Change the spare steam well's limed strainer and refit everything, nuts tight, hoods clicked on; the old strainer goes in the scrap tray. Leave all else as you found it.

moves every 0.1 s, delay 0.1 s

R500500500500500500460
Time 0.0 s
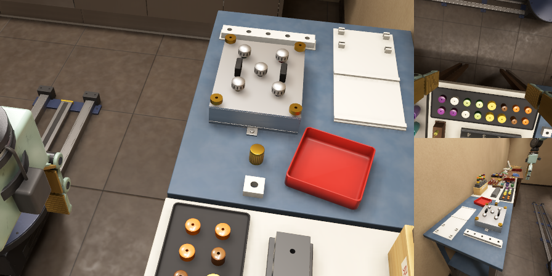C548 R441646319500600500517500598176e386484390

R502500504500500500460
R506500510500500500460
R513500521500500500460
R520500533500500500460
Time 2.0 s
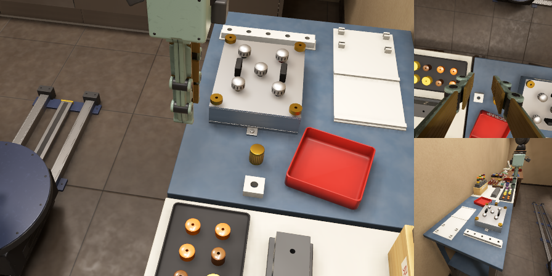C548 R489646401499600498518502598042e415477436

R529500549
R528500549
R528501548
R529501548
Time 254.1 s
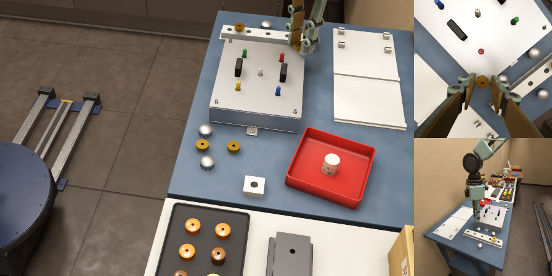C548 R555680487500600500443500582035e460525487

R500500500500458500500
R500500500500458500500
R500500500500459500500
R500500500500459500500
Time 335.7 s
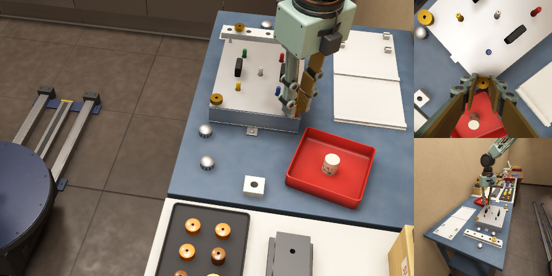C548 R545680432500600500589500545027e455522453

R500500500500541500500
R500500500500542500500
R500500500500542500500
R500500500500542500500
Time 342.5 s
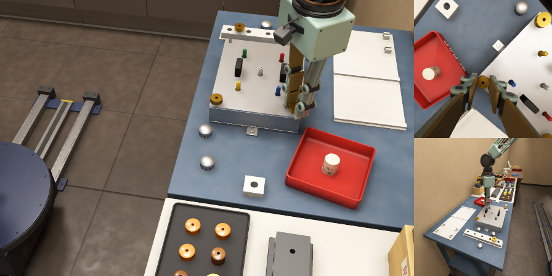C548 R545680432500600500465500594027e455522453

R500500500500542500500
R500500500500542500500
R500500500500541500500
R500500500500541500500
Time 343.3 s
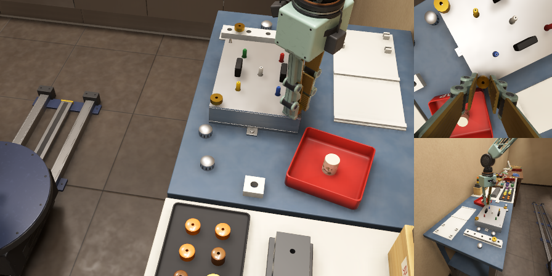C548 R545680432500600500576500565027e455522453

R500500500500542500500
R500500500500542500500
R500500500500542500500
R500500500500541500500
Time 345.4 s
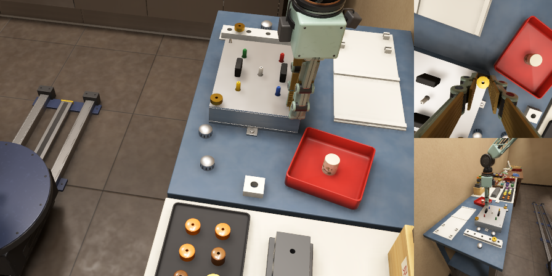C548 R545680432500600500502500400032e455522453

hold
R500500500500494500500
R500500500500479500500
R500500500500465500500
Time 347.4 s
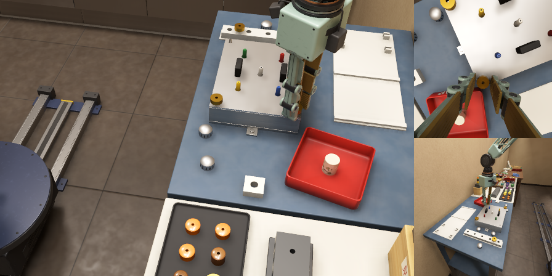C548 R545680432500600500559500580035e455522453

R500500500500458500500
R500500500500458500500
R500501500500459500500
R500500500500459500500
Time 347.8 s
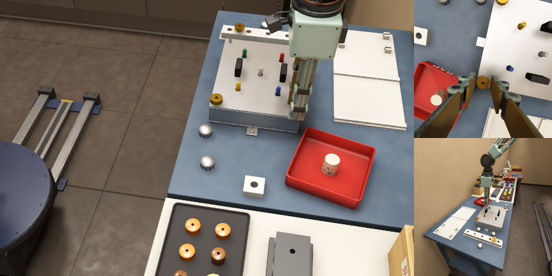C548 R545680432500600500495500600035e455522453

R500499500500458500500
R500500500500458500500
R500500500500458500500
R500500500500459500500
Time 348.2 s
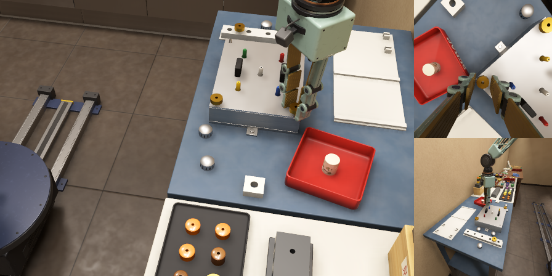C548 R545680432500600500444500583035e455522453

R500500500500459500500
R500500500500458500500
R500500500500458500500
R500500500500458500500
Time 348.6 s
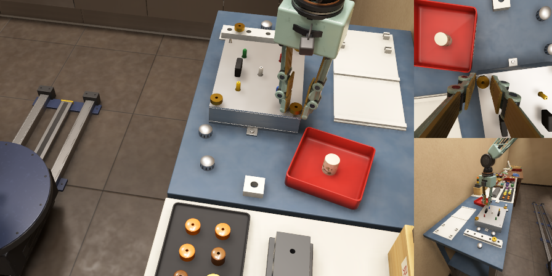C548 R545680433500600500404500529035e455522453

R500500500500466500479
R500500500500482500500
hold
hold
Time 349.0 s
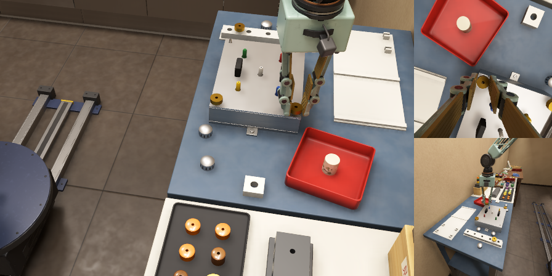C548 R545680433500600500400500497027e455522453

hold
hold
R500500500500508500500
R500500500500524500500
R500500500500537500500
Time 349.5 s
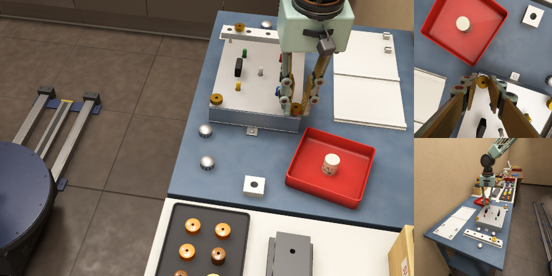C548 R545680433500600500400500502027e455522453

R500500500500542500500
R500500500500542500500
R500500500500542500500
R500500500500542500500
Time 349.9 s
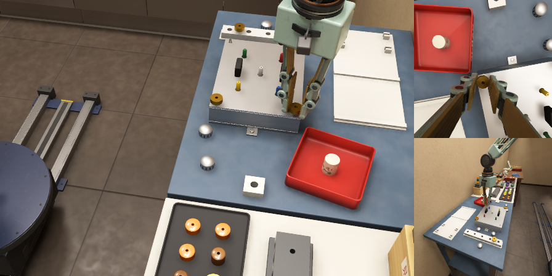C548 R545680432500600500417500555027e455522453

R500500500500542500500
R500500500500542500500
R500500500500542500500
R500500500500542500500
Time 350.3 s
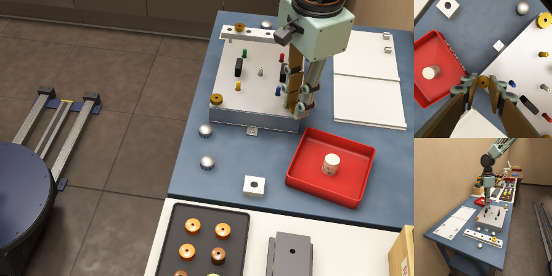C548 R545680432500600500464500593027e455522453

R500500500500542500500
R500500500500541500500
R500500500500542500500
R500500500500542500500
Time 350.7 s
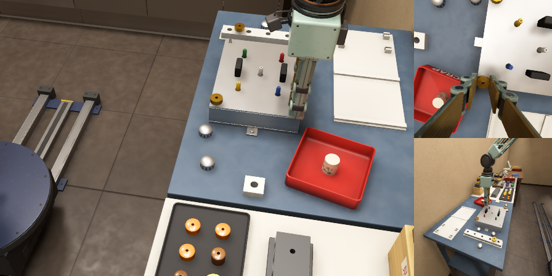C548 R545680432500600500524500597027e455522453

R500500500500542500500
R500500500500541500500
R500500500500542500500
R500500500500542500500
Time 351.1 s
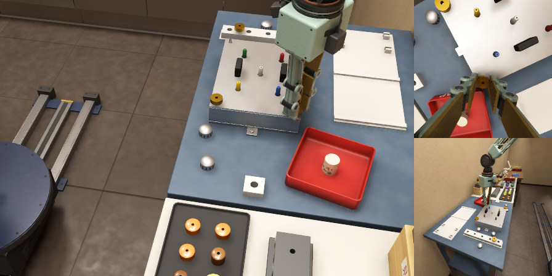C548 R545680432500600500575500566027e455522453

R500500500500542500500
R500500500500542500500
R500500500500542500500
R500500501500542500500
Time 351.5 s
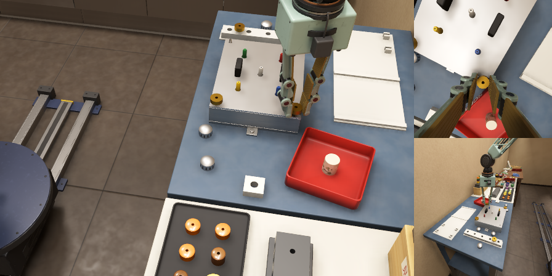C548 R545680432500600500599500511027e455522453

R500500501500542500500
R500500500500541500500
R500500500500541500500
R500500500500542500500
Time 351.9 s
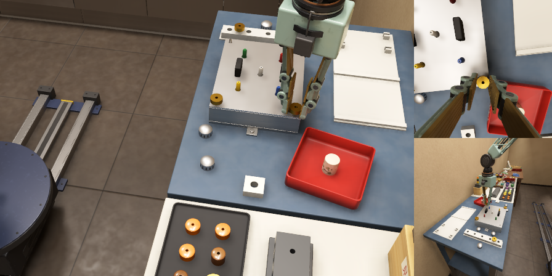C548 R545680432500600500587500452026e455522453

R500500500500542500500
R500500500500542500500
R501500500500541500500
R501500500500542500500
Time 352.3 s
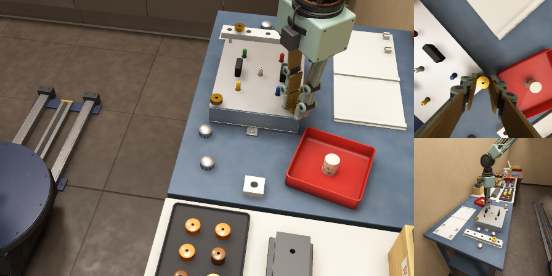C548 R545680432500600500544500410026e455522453

R501500500500531500500
R501500500500515500500
hold
hold
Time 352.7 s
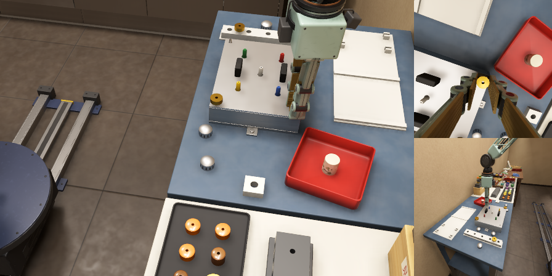C548 R545680432500600500502500400026e455522453

R501500500500499499510
R501500500500499499508
hold
hold
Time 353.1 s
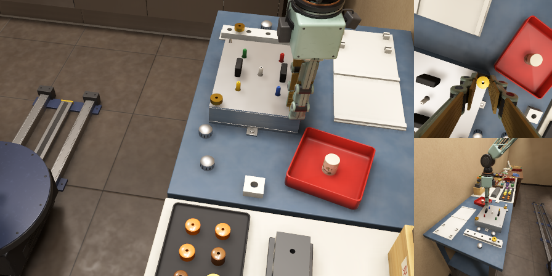C548 R545680432500600500502500400032e455522453

hold
R500500500500489500500
R500500500500473500500
R500500500500462500500
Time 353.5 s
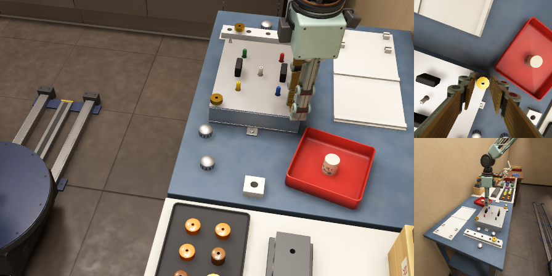C548 R545680432500600500507500400035e455522453

R500500500500459500500
R500500500500459500500
R500500500500459500500
R500500500500459500500
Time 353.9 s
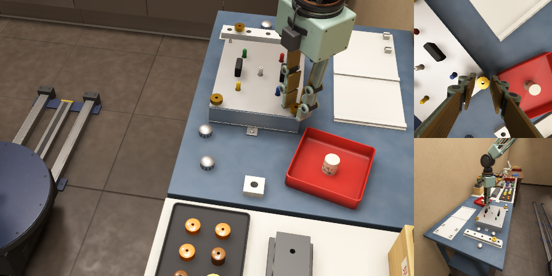C548 R545680432500600500560500420035e455522453

R499500500500459500500
R499500500500459500500
R500500500500458500500
R501500500500458500500
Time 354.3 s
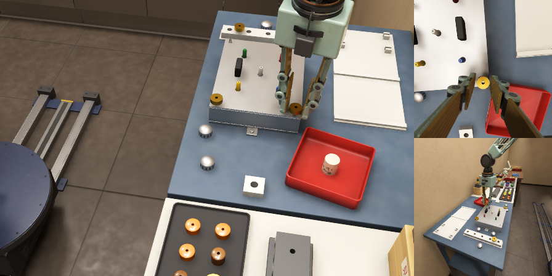C548 R545680432500600500597500476035e455522453

R500500500500459500500
R500500500500459500500
R500500500499459500500
R500500500499459500500
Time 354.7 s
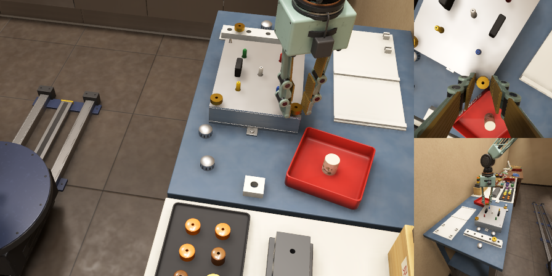C548 R545680432500600500596500528035e455522453

R500500500500459500500
R500500500500459500500
R500500500500459500500
R500500500500459500500
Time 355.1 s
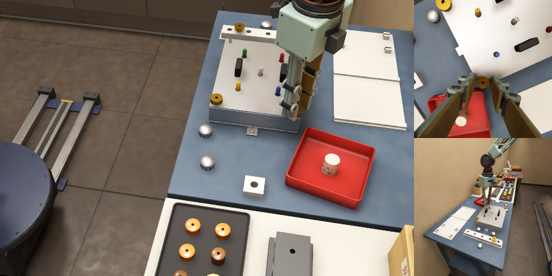C548 R545680432500600500563500578035e455522453

R500500500500459500500
R500501500500459500500
R500500500500459500500
R500500500500459500500
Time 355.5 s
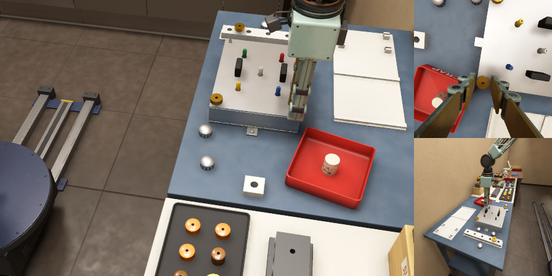C548 R545680432500600500508500600035e455522453

R500500500500459500500
R500500500500458500500
R500500500500459500500
R500500500500459500500
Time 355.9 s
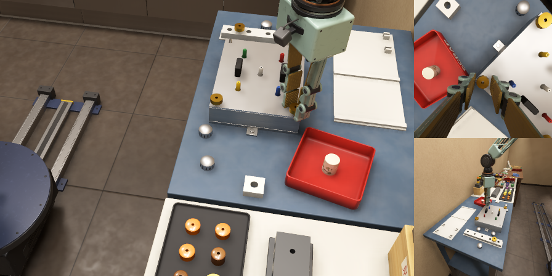C548 R545680432500600500450500586035e455522453

R500499500500459500500
R500500500500459500500
R500500500500459500500
R500500500500459500500
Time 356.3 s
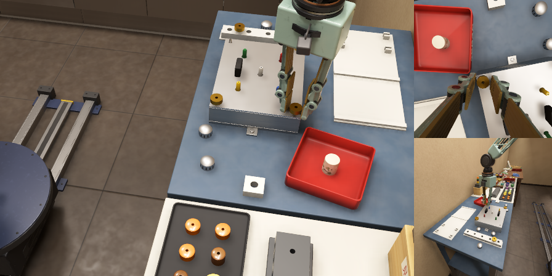C548 R545680433500600500407500536035e455522453

R500500500500459500500
R500500500500458500500
R500500500500459500500
R500500500500459500500
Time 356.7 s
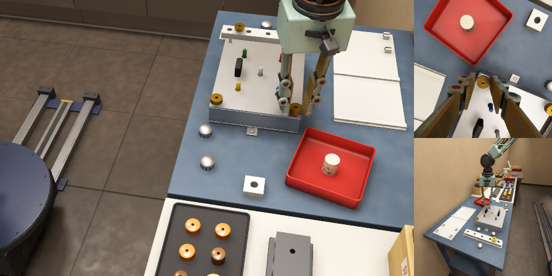C548 R545680432500600500401500484035e455522453

R500500500500459500500
R500500500500463500479
R500500500500478500500
hold
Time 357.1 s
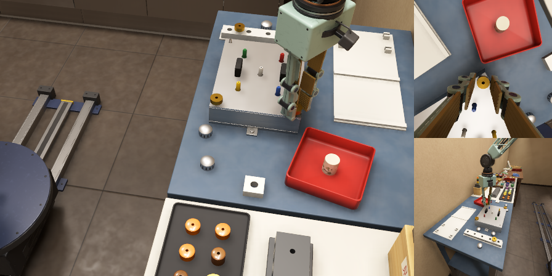C548 R545680432500600500426500432035e455522453

hold
R500500500
hold
hold
hold
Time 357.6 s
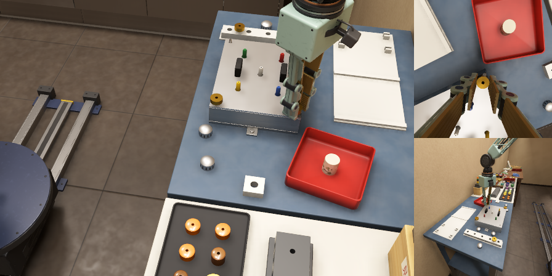C548 R545680432500600500431500428027e455522453

R500500500500517500500
R500500500500534500500
R500500500500541500500
R500500500500541500500
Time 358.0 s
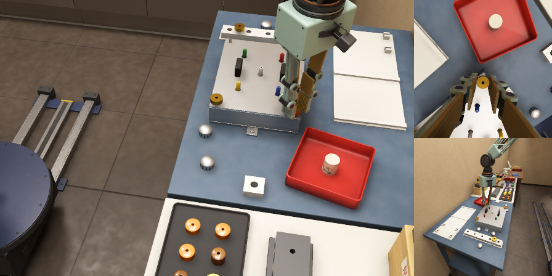C548 R545680432500600500412500453027e455522453

R500500500500542500500
R500500500500541500500
R500500500499541500500
R500500500499541500500
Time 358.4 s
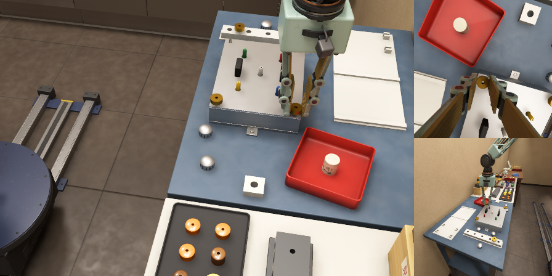C548 R545680432500600500401500511027e455522453

R500500500500541500500
R500500500501542499500
R500500500500542499500
R500500500500541500500
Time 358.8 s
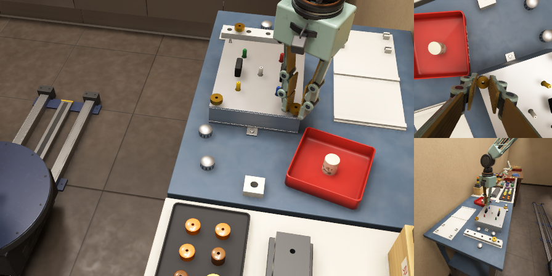C548 R545680432500600500425500566027e455522453

R500500500500541501500
R500500500500541500500
R500500500500541500500
R500500500500541500500
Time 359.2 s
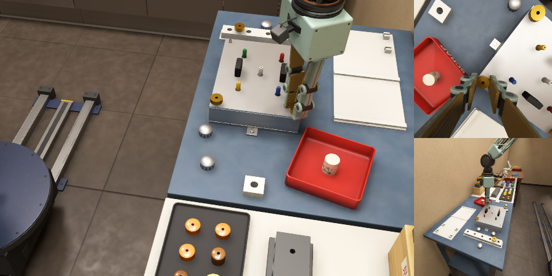C548 R545680432500600500475500597027e455522453

R500500500500542500500
R500500500500541500500
R500500500500541500500
R500500500500541500500
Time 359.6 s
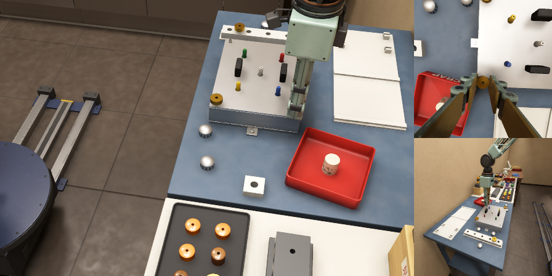C548 R545680432500600500534500594027e455522453

R500500500500542500500
R500500500500541500500
R500500500500541500500
R500500500500541500500
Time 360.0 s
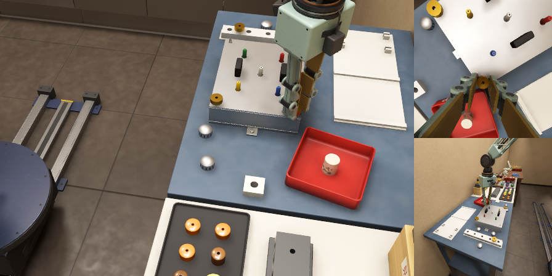C548 R545680432500600500582500558027e455522453

R500500500500541500500
R500500500500542500500
R500500500500542500500
R500500500500542500500
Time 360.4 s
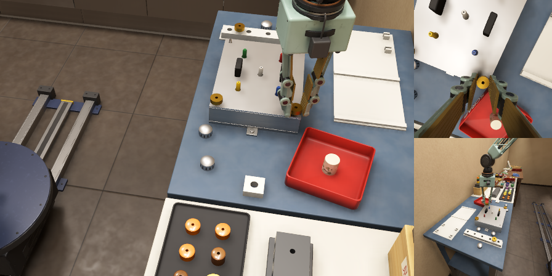C548 R545680432500600500600500493027e455522453

R500500500500541500500
R500500500500541500500
R500500500500541500500
R500500500500541500500
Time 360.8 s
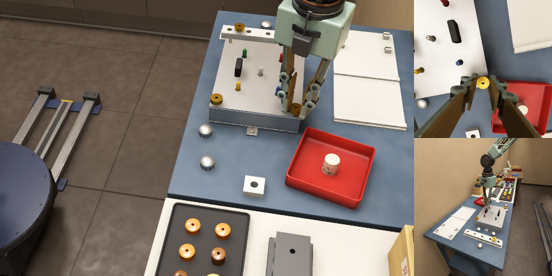C548 R545680432500600500583500444027e455522453

R500500500500541500500
R500500500500541500500
R500500500500542500500
R500500500500541500500
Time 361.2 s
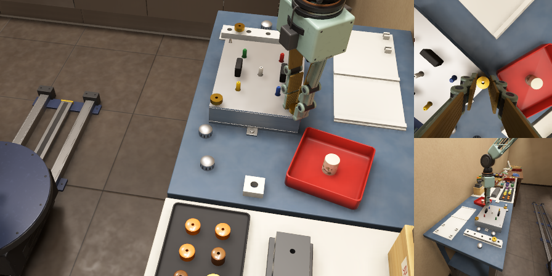C548 R545680432500600500537500407027e455522453

R500500500500531500500
hold
R500500500500503500500
hold
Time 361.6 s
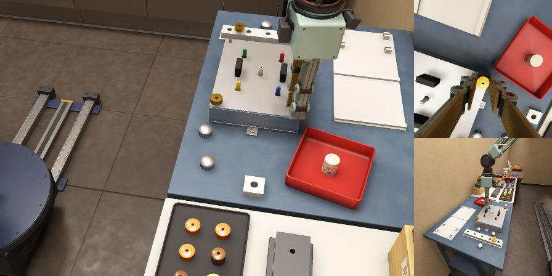C548 R545680432500600500502500400027e455522453

R500500500500500500510
R500500500500500500508
hold
hold
hold
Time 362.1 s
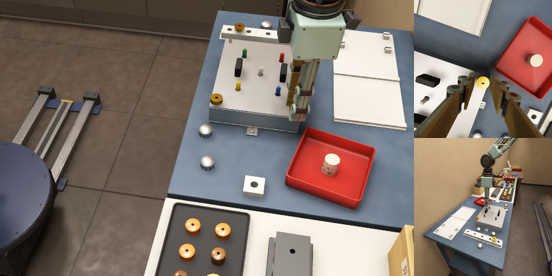C548 R545680432500600500502500400035e455522453

R500500500500489500500
R500500500500473500500
R500500500500462500500
R500500500500459500500
